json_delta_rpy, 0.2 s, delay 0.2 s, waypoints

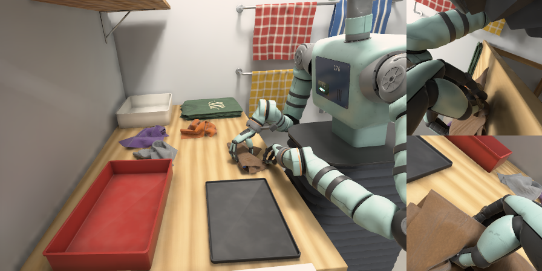R 380 -39 796, 3 24 -97, 100 4 4, 34, tips 18 10 105, 18 56 106, 3 56 105. L 292 -3 798, 36 -48 -80, 14 87 -47, 0, tips 11 -37 103, 20 -43 104, 3 -46 104. Base. Camera 551 714 1258, -4 -90 -43, -100 7 -5

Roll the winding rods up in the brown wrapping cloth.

{"right": {"position": {"x": 1.8, "y": -0.4, "z": 0.3}, "rotation": {"roll": 0.0, "pitch": -0.1, "yaw": -0.1}, "grip": 0.21, "thumb": {"thumb_x": -0.6, "thumb_y": 8.4, "thumb_z": -0.6}, "index": {"index_x": 0.7, "index_y": -1.8, "index_z": -0.9}, "middle": {"middle_x": 0.0, "middle_y": -2.1, "middle_z": -0.2}}, "left": {"position": {"x": -0.6, "y": 0.6, "z": 0.6}, "rotation": {"roll": 0.0, "pitch": 0.1, "yaw": 0.0}, "grip": 0.33, "thumb": {"thumb_x": 1.4, "thumb_y": 17.1, "thumb_z": 1.8}, "index": {"index_x": -3.2, "index_y": -14.7, "index_z": 0.9}, "middle": {"middle_x": 0.0, "middle_y": -12.0, "middle_z": 1.0}}, "base": {"forward": -0.2, "left": 0.1, "turn_left": 0.0}}
